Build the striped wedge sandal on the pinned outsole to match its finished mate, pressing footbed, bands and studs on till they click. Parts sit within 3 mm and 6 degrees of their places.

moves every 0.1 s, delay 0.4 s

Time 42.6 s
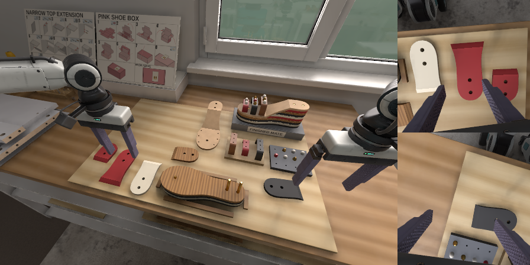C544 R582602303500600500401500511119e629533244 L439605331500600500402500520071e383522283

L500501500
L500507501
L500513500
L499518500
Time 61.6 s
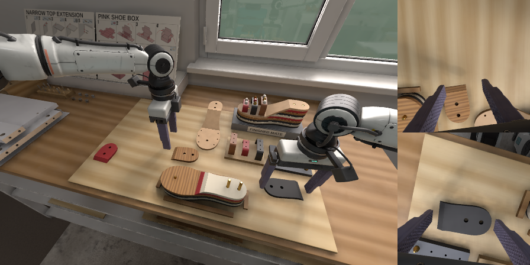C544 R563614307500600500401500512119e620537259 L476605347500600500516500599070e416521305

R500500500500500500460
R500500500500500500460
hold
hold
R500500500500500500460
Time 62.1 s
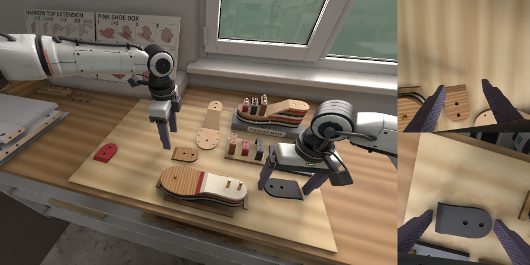C544 R563617307500600500401500512119e620539259 L476605347500600500516500599070e416521305

R500500500500500500490
R500500500500500500490
R500497500500500500490
R500492500
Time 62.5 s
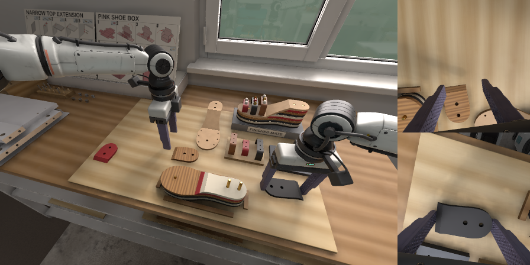C544 R563617307500600500401500512105e620539259 L476605347500600500516500599070e416521305

R499481501500501500500
R498469500500504500500e499483501 Le500500500
R496464499500509500500
R493466499499515500500
R491474499499518500500
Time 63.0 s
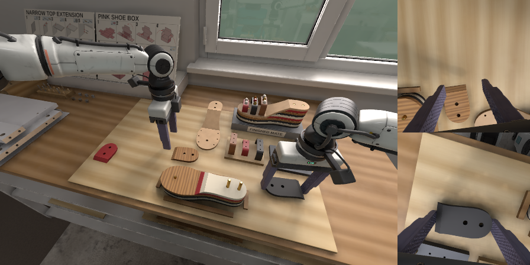C544 R563615307500600500401500512105e620538259 L476605347500600500516500599070e416521305

R491482499500519500500
R491487499500519500500
R491490499500519500500
R491493499500519500500
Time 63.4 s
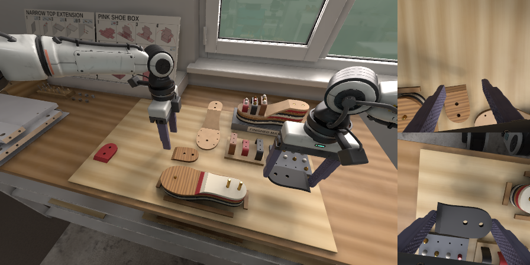C544 R561599307500600500404500528105e620531259 L476605347500600500516500599070e416521305

R491495499500519500500
R491496499500519500500
R491497500500519500500
R493498500500515501500
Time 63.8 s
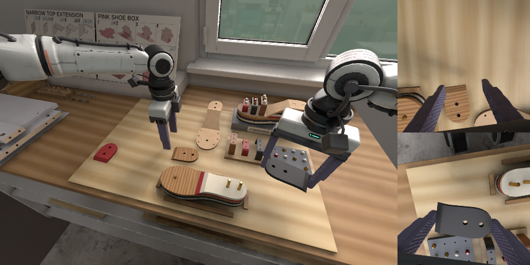C544 R557594306500600500416500555105e618528262 L476605347500600500516500599070e416521305

R497499500500507501500
hold
R500501499500500500500
hold
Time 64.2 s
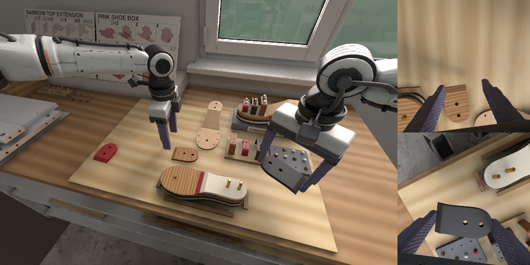C544 R554593306500600500433500574105e615527264 L476605347500600500516500599070e416521305

R500500500
R498500500500504500500e498495501
R494499500500512500500
R491499499500518500500
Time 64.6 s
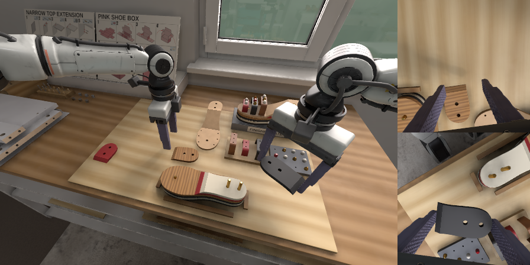C544 R553592306500600500438500578105e615527264 L476605347500600500516500599070e416521305

R491500499500519500500
R491500499500519500500
R491500499500519500500
R491500499500519500500
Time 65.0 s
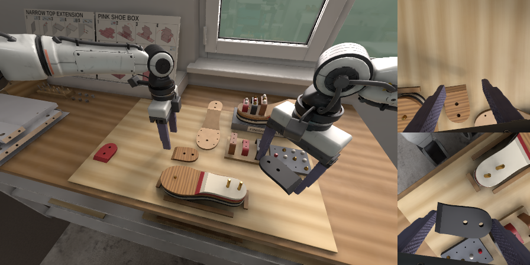C544 R551592306500600500447500585105e615526265 L476605347500600500516500599070e416521305

R491500499500519500500
R491499500500519500500
R491499500500520500500
R491500499500520500500
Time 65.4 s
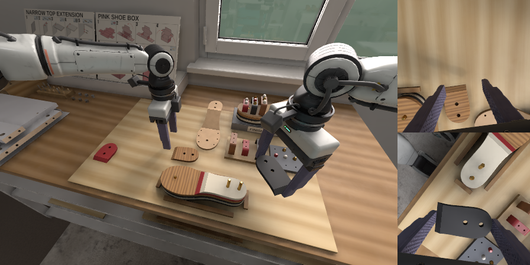C544 R547592305500600500474500597105e612525267 L476605347500600500516500599070e416521305

R491500499500519500500
R491500499500519501500
R491499499500519501500
R491499499500519500500e493493504
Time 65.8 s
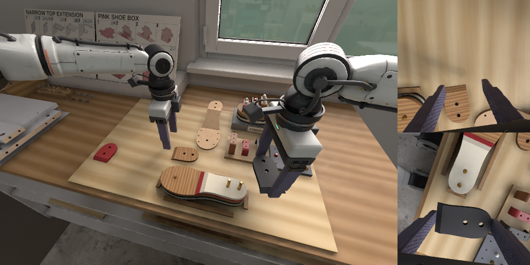C544 R543592305500600500504500600105e609524269 L476605347500600500516500599070e416521305

R491500499500519500500
R491500499500519500500
R491500499500519500500
R491500499500519500500
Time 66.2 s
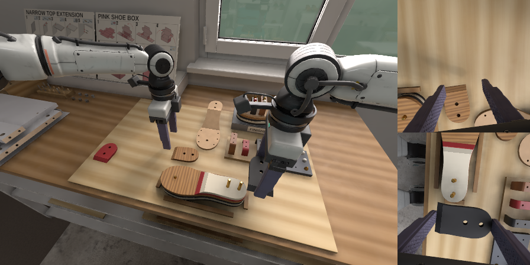C544 R540592304500600500529500596105e607524271 L476605347500600500516500599070e416521305

R491500499500519500500
R491499500500520500500
R491499499500519500500
R491500499500519500500
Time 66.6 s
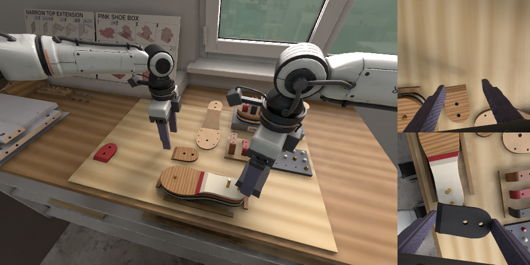C544 R535592304500600500558500581105e604522273 L476605347500600500516500599070e416521305

R491500499500519500500
R491500499500519500500
R491500499500519500500
R492500499500519500500
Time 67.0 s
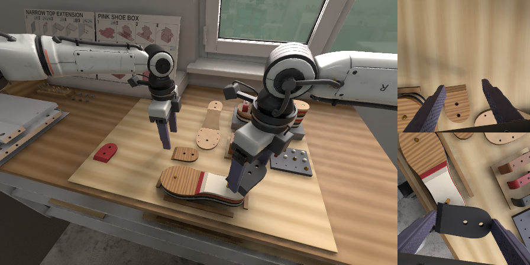C544 R531592304500600500579500561105e601521275 L476605347500600500516500599070e416521305

R491500499500519500500
R491500499500520500500
R491500499500520500500
R491500499501519500500
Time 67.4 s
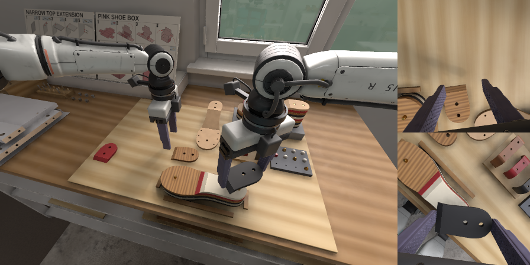C544 R528592303500600500593500536105e598520276 L476605347500600500516500599070e416521305

R491500499501519500500
R491501499500518500500e493493502
R492502499500518500500e493494502
R494502500500514501500
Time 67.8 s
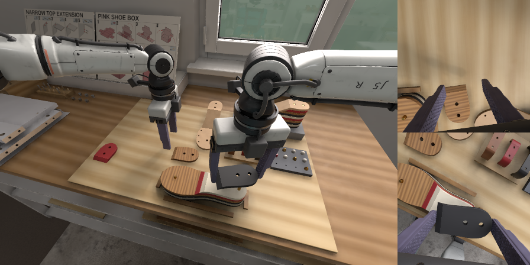C544 R524592303500600500600500507105e595519278 L476605347500600500516500599070e416521305

R497501500
R499500500500501500500
hold
hold
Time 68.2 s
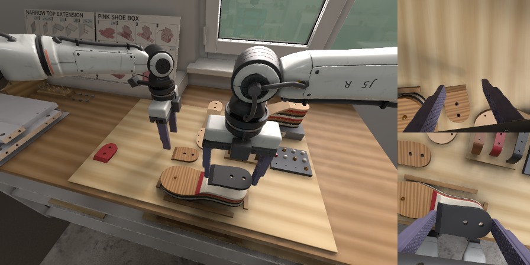C544 R520592302500600500598500480105e591516279 L476605347500600500516500599070e416521305

hold
hold
hold
R501503500499501500500
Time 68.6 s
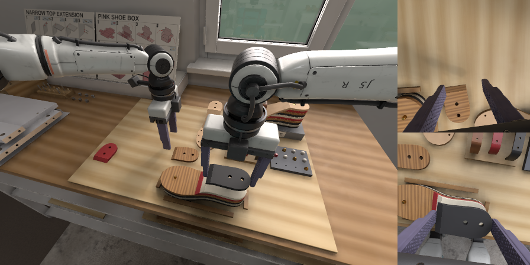C544 R520592302500600501597500477105e591516279 L476605347500600500516500599070e416521305

R502506501499502500500
R501507501
R500509500
R500514499
R500517500
R500517500
R500515500
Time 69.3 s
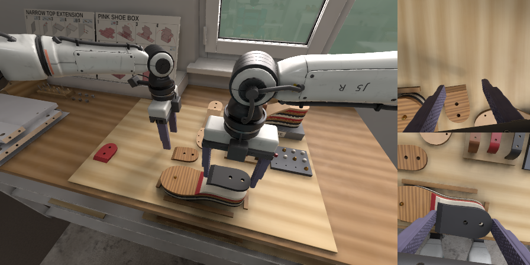C545 R520594303500600500597500475105e591518279 L476605347500600500516500599070e416521305

R500509500
hold
hold
hold
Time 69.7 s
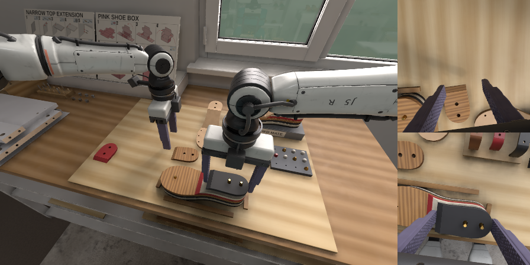C544 R520601303500600499597500475105e591521280 L476605347500600500516500599070e416521305

hold
L507501496
L515504491
L522509485
L526513483e514502504
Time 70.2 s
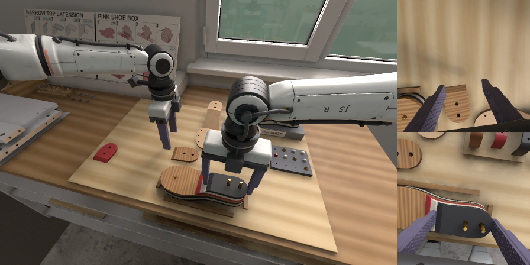C544 R520603303500600500597500475105e591522281 L476605347500600500516500599070e416521305

L522516485e514503504
L515517490e512506504
L508516496e507508503
L503514499e502505501
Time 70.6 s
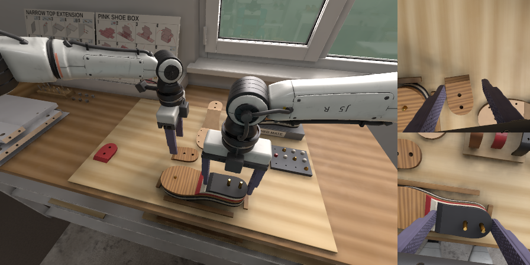C544 R520603303500600500597500475105e591522281 L482607343500600500516500599070e419522306

L500509500
hold
hold
R500500500500500500510 L499500500500501499460
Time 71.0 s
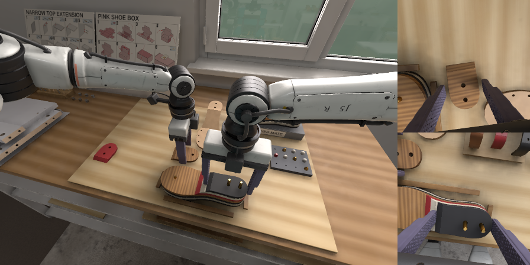C544 R520603303500600500597500475105e591522281 L489614339499600500516500599070e424524308

L499500500500501499460
L500500500500500500460
hold
L500500500500500500460
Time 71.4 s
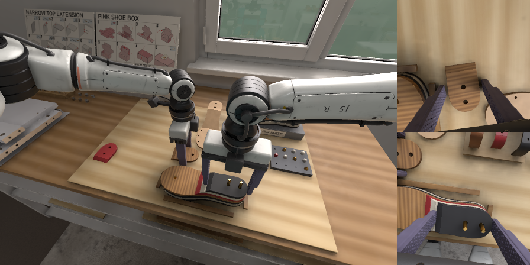C544 R520603303500600500597500475105e591522281 L489616339500600500516500599070e425525308

L500500500500500500490
R500499500 L500500500500500500490
R500494500 L500500500500500500490
R502489501500499500496
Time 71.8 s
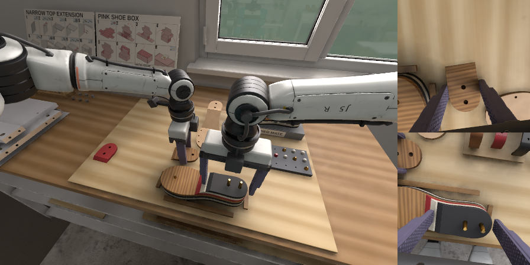C544 R520603303500600500597500475115e591522281 L489616339500600500516500599059e424525308

R510489505500493500500
R519491510500487500493
R525495512500484500500
R527498513500482500496
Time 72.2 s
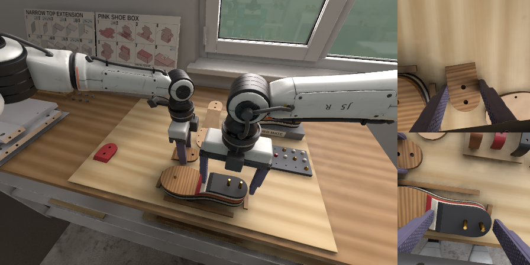C544 R520602303500600500597500475115e591522281 L489616339500600500516500599058e424525308

R526499513500482500500
R526500513500482500497 L500499500
R527500513500482500500 L500494500
R527501513500482499496 L501488499
